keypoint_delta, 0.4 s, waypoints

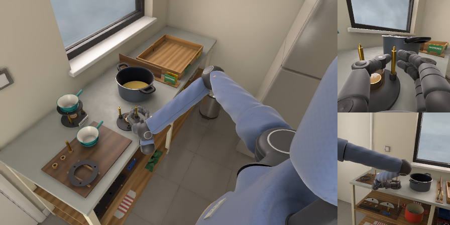R -119 889 858, -32 -4 95, 95 2 32, 15, tips 0 -18 176, 15 19 178, -15 19 177. Base. Camera 1825, 6 72 69, 100 -8 0

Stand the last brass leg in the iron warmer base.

R500500500491501496508501502t500494500i500503500m500503500 B500500500
